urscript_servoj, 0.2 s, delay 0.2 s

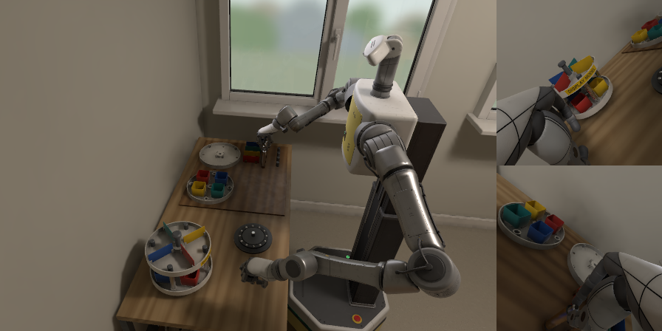R joints -2 63 -33 130 16 -61 58, 470 -359 137, 0 0 -100, 100 0 0, 1, tips 16 35 135, 18 59 136, 7 47 80, -11 43 72. L joints -27 74 -13 121 26 -19 36, 440 476 151, 20 -5 -98, -94 27 -21, 12, tips 16 -31 122, 18 -72 124, 7 -47 80, -11 -43 71. Torso joints 806. Base. Camera 394 1145 1129, 9 -80 -59, -99 -12 2
servoj([-0.0397, 1.0979, -0.5680, 2.2618, 0.2863, -1.0705, 1.0179]) # right
rq_move(252) # right
set_thumb([0.016, 0.035, 0.135]) # right
set_index([0.018, 0.059, 0.136]) # right
set_middle([0.007, 0.047, 0.080]) # right
set_ring([-0.011, 0.043, 0.072]) # right
servoj([-0.4690, 1.2901, -0.2251, 2.1047, 0.4624, -0.3344, 0.6324]) # left
rq_move(225) # left
set_thumb([0.016, -0.031, 0.122]) # left
set_index([0.018, -0.072, 0.124]) # left
set_middle([0.007, -0.047, 0.080]) # left
set_ring([-0.011, -0.043, 0.071]) # left
set_torso([0.806])
set_base([0.000, 0.000, 0.0000])

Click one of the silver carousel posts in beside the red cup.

servoj([-0.0329, 1.1198, -0.5535, 2.2929, 0.3116, -1.0931, 1.0245]) # right
rq_move(255) # right
set_thumb([0.018, 0.053, 0.128]) # right
set_index([0.021, 0.040, 0.129]) # right
set_middle([0.007, 0.047, 0.076]) # right
set_ring([-0.011, 0.043, 0.066]) # right
rq_move(226) # left
set_thumb([0.016, -0.030, 0.122]) # left
set_middle([0.006, -0.048, 0.080]) # left
set_base([0.000, 0.000, 0.0001])
